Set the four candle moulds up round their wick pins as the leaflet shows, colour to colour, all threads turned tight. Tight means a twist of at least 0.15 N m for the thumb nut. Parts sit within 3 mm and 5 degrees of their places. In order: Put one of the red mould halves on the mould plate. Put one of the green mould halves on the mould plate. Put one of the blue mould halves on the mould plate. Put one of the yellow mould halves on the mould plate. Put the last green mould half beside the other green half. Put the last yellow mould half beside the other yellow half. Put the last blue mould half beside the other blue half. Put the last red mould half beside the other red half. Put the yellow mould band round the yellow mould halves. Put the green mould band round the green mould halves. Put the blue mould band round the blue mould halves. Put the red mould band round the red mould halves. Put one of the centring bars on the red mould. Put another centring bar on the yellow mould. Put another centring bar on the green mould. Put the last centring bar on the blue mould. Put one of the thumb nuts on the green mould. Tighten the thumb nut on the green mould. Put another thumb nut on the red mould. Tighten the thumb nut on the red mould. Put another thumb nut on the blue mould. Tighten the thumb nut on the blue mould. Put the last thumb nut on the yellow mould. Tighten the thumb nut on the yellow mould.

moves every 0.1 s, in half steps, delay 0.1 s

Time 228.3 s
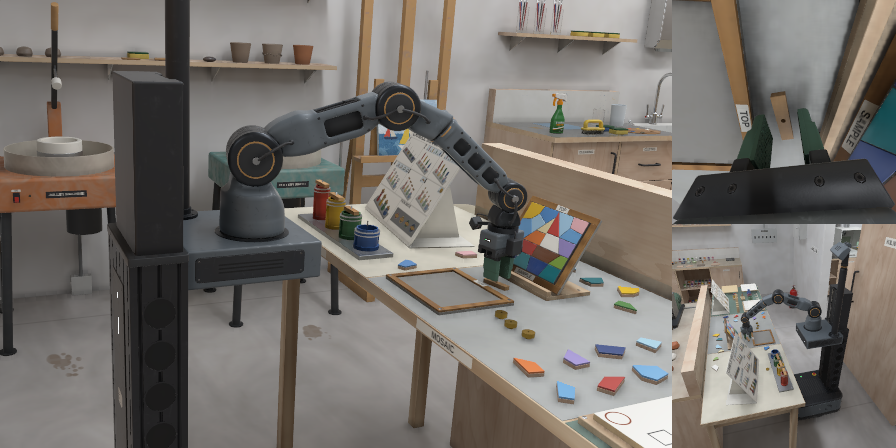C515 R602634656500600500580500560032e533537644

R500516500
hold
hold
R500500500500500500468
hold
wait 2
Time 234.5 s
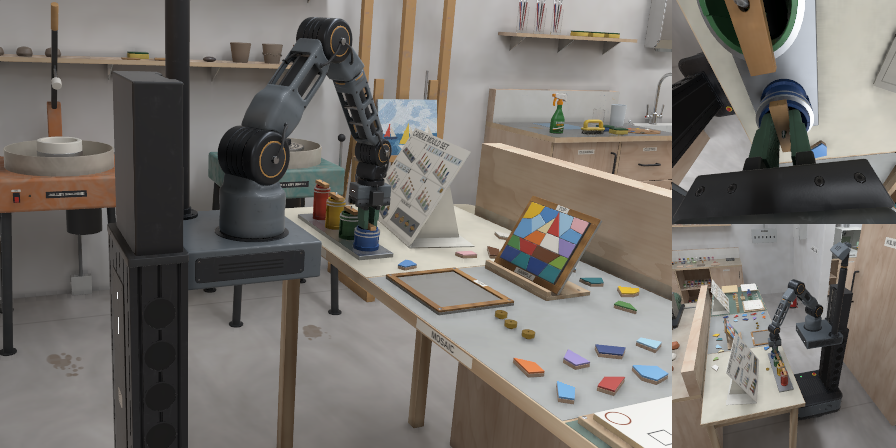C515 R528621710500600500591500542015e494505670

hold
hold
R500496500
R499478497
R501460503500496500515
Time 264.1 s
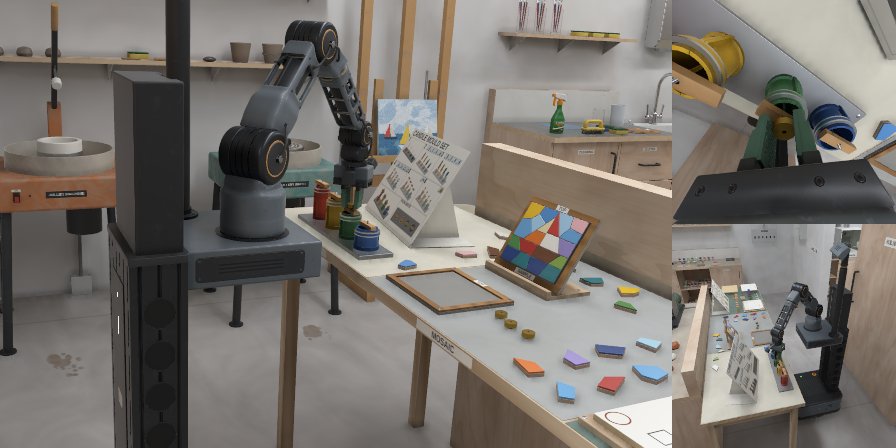C515 R518614732501600500589499455023e487507678

R497500496500608500500
R497500496500608500500
R496498498500606500500
R496498498501608498500
R496498498501608498500
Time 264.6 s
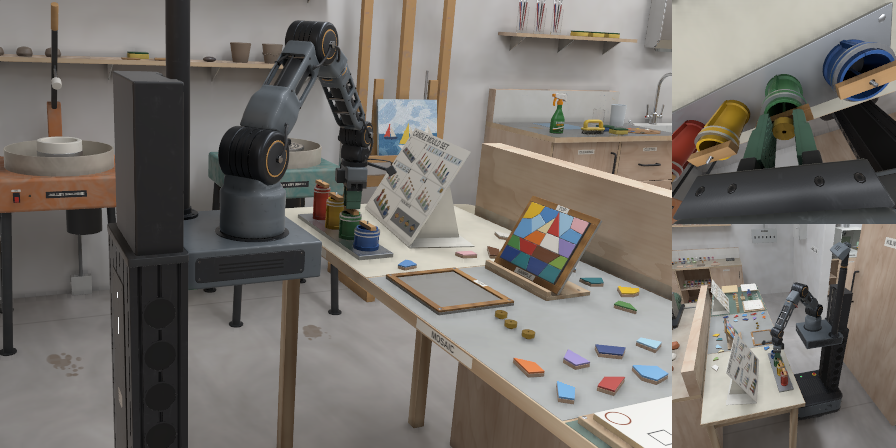C515 R518614732501600500508500400023e487507678

R496498498502608501500
R496498498502606501500
R496498500500608500500
R496498500500610500500
R497498501501608498500
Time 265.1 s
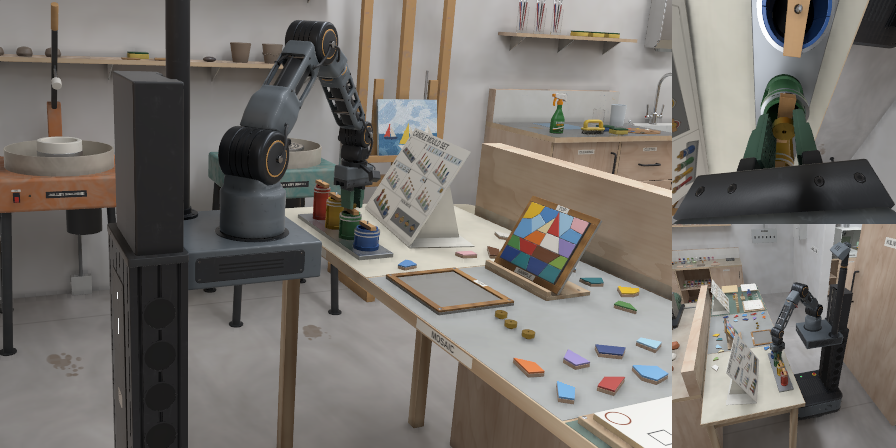C515 R518614732501600500418501442023e487507678

R497498501501606498500
R497498501501590498511
R497498501501516498500
R497498501500436500500
R497498501500398500500
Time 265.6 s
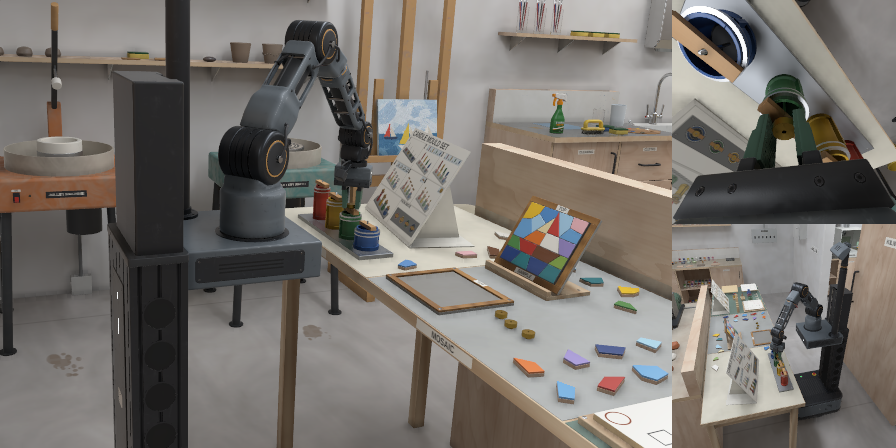C515 R518614732501600500401501512023e487507678

R500498500501388498500
R503500499500390500500
R500500500500392500500
R500500500500394500500
R500500500500394500500
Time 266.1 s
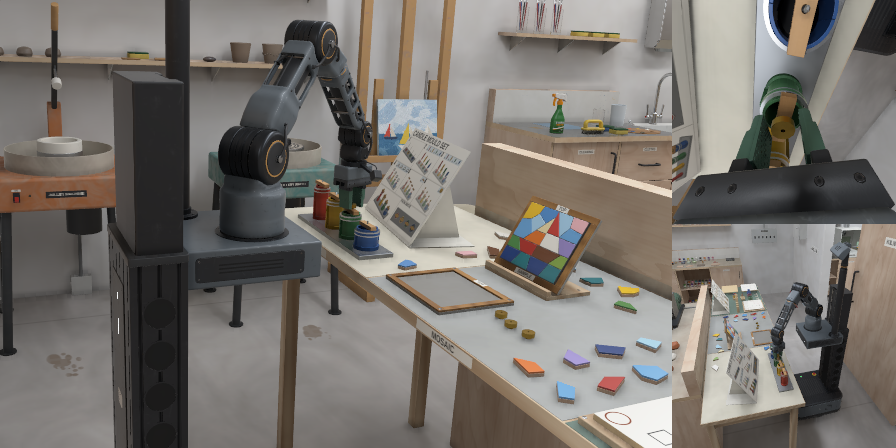C515 R517614732501600500430501429034e487507678

R500500500500392500500
R500500500500392500500
R500500500500392500500
R500500500498392499500
R500500500498394499500
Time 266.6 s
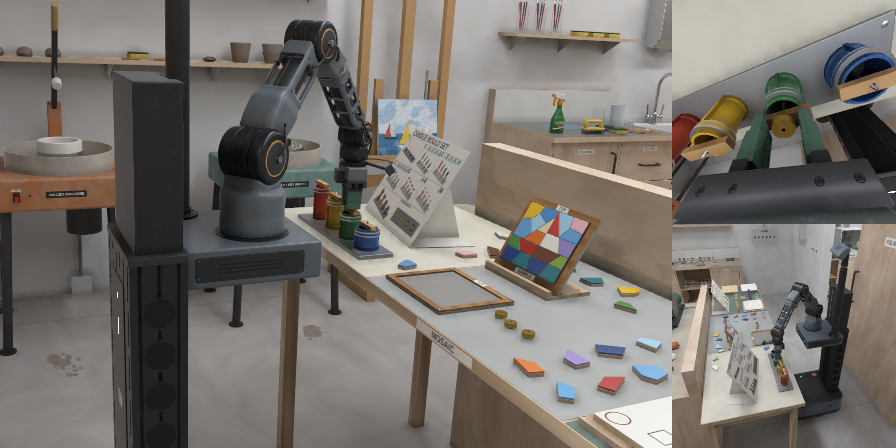C515 R517614732501600501524501403034e487507678

R500500500500392500500
R501500498500394500500
R501500498500394500500
R500500500500392500500
R500500500498392499500
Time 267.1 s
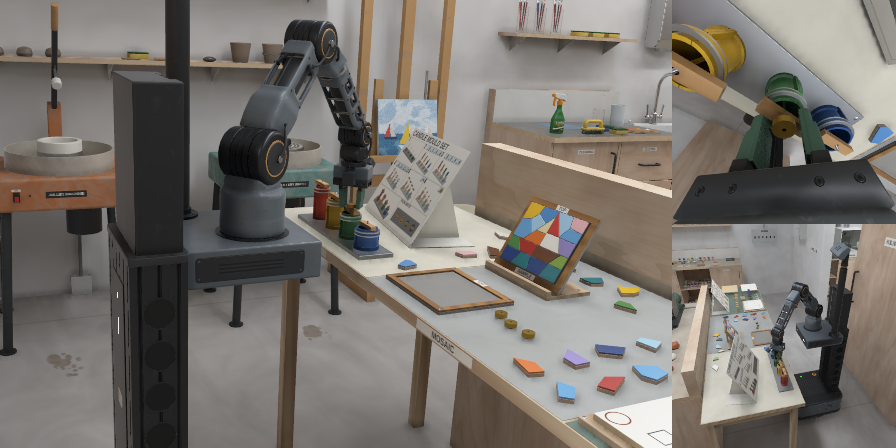C515 R517614732501600501598499480034e487507678

R500500500498390499500
R500500500500392500500
R500500500500392500500
R500498500500394500500
R500498500500392500500
